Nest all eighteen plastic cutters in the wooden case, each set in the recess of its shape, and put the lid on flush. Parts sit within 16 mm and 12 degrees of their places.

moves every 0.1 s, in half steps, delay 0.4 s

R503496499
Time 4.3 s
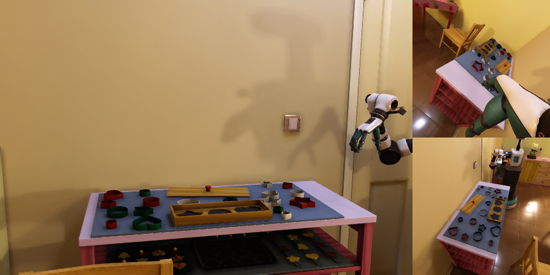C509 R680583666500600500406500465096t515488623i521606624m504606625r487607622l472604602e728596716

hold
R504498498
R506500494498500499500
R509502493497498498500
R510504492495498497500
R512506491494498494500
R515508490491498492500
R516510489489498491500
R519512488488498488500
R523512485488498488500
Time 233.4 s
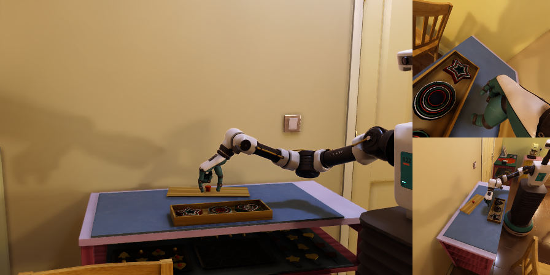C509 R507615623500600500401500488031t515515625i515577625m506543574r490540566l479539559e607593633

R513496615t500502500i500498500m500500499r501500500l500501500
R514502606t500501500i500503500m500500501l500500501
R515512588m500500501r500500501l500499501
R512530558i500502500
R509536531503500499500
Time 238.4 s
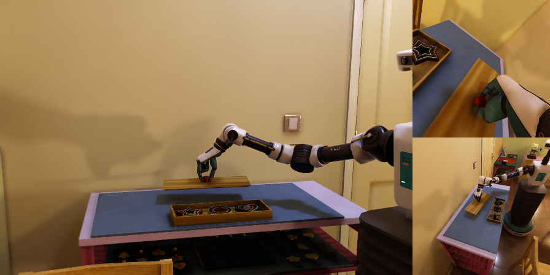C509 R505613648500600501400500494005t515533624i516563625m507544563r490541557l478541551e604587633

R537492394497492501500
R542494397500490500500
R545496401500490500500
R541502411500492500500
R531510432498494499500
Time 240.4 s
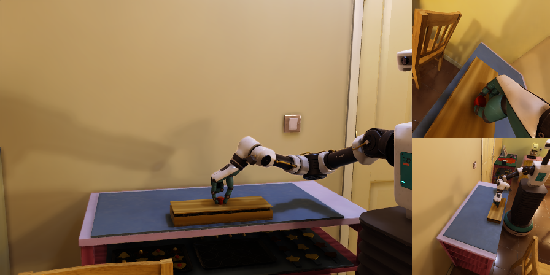C509 R518620599496600498401496484005t515533624i517563625m507545563r490543556l478542551e615596636

hold
R503492499502498501500
hold
hold
R502492497500498500500
hold
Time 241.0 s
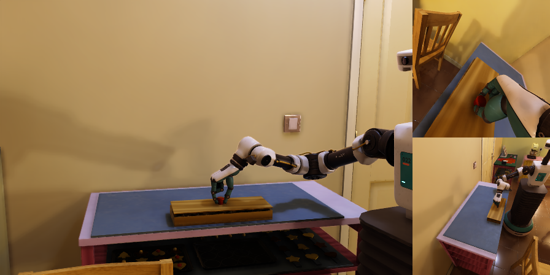C509 R518620599496600498401496484005t516533624i517563625m507545563r490543556l478542551e615596636

hold
hold
hold
R501494498499498502500
R500496500499496502500
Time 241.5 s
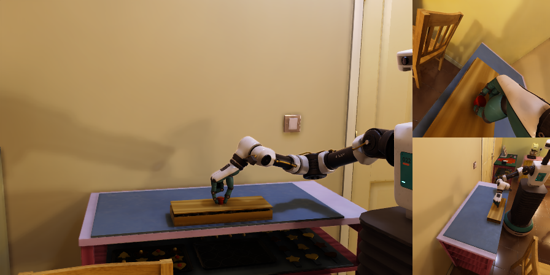C509 R518620599496600499402496483005t516533624i517563625m507545563r490543556l478542551e615596636

R500500500
R503504499
R504506498
R504506498
R502506497
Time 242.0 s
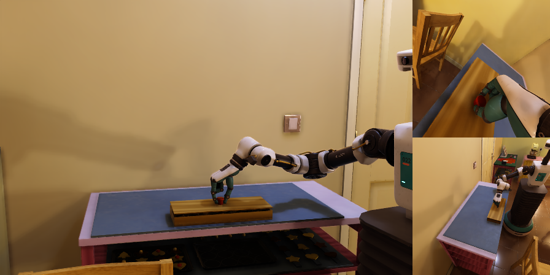C509 R518620599496600498402495481005t516533624i517563625m507545563r490543556l478542551e615595637

R502506497
R503508499
R503508499
hold
R501494498
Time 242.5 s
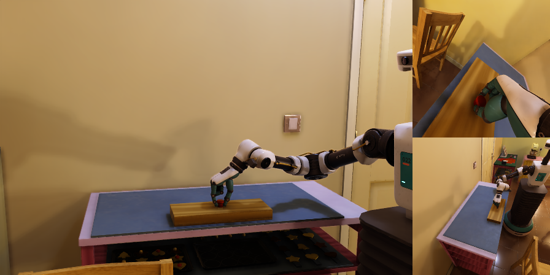C509 R518622599496600498402495481005t516533624i517563625m507545563r490543556l478542551e616596636

hold
Rt505525490
hold
hold
hold
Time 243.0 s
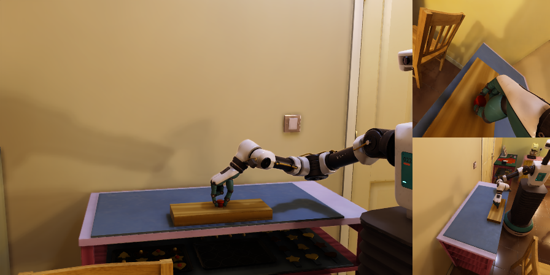C509 R518622599496600498402495481005t516534624i517563625m507545563r490543556l478542551e616597636

R504496498t502513496i501485495
Rt499500500i500499500
R503494499t500498500i500502500
Rt501496500i501503500
R501492498t500488500i500509500m500499503r500499502l500499501
R501488498t499481500i499517499m500499506r500496503l500499504
R503472499t499486500i499512499m500500506r500499505l500499503
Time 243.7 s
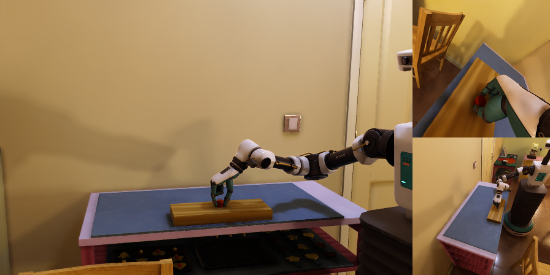C509 R518622599496600498402495481006t516533624i516564625m507545563r490543556l478542551e616596636

R503450499t499493500i499505500m499500506r500499503l501499505
R501422498m499500505r500501505l501499504
R502408497i499499500m500500504l501499504
R502414497r500501503l500500502
R504430498r500500502l500500501
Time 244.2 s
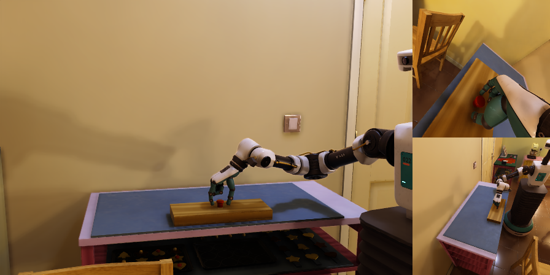C509 R518620599496600498402495481031t516516624i516580625m507544568r490540559l478540554e615595637

R503460499m500500501
Rr500499501
Rr500499501
R501496498
hold
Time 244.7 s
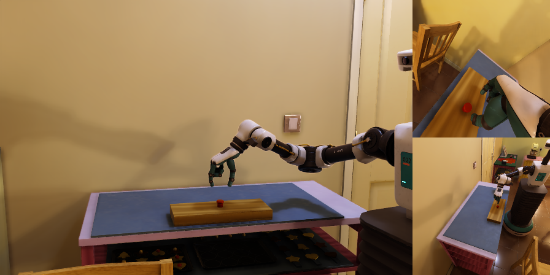C509 R518603599495600498402495481032t515514624i515579625m506544573r490541564l478539559e611589637

hold
hold
hold
hold
hold
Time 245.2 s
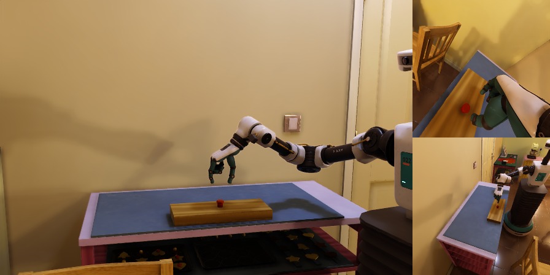C509 R518600599496600498402495481032t515514624i515579625m506544574r490540566l478539559e610588637

hold
hold
hold
hold
hold
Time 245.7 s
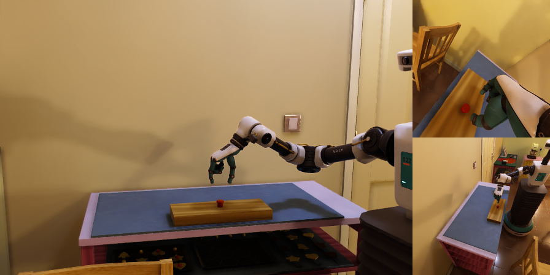C509 R518600599496600498402495481032t515514624i515579625m506544574r490540566l478539559e610588637

hold
hold
hold
hold
hold
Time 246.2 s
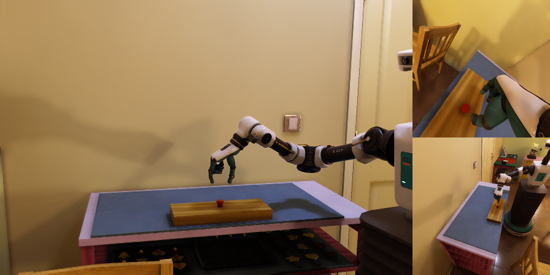C509 R518600599496600498402495481032t515514624i515579625m506544574r490540566l478539559e610588637

done
